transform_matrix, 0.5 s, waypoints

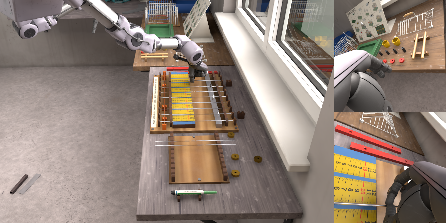R 646 -186 25, -5 6 -100, 92 39 -2, 0, tips 15 39 108, 21 50 110, 5 44 67, -12 41 60, -27 38 55. L 487 386 190, 0 0 -100, -100 0 0, 96, tips 15 12 123, 26 -105 124, 5 -106 125, -16 -106 122, -40 -102 103. Base. Camera -364 -1188 743, 54 65 -53, 76 -65 -1
right matrix: -0.392 0.919 -0.051 0.646 0.917 0.394 0.060 -0.186 0.076 -0.023 -0.997 0.025; gripper: 0.000; thumb: 0.015 0.039 0.108; index: 0.021 0.050 0.110; middle: 0.005 0.044 0.067; ring: -0.012 0.041 0.060; little: -0.027 0.038 0.055
left matrix: -0.002 -1.000 0.000 0.487 -1.000 0.002 0.002 0.386 -0.002 0.000 -1.000 0.190; gripper: 0.096; thumb: 0.015 0.012 0.123; index: 0.026 -0.105 0.124; middle: 0.005 -0.106 0.125; ring: -0.016 -0.106 0.122; little: -0.040 -0.102 0.103
base: 0.000 0.000 0.000

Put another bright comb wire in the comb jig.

right matrix: -0.391 0.919 -0.050 0.646 0.918 0.393 0.060 -0.186 0.075 -0.022 -0.997 0.019; thumb: 0.016 0.041 0.107; index: 0.021 0.048 0.108; ring: -0.011 0.041 0.060; little: -0.027 0.039 0.055
left matrix: -0.005 -1.000 -0.001 0.487 -1.000 0.005 0.002 0.386 -0.002 0.001 -1.000 0.190
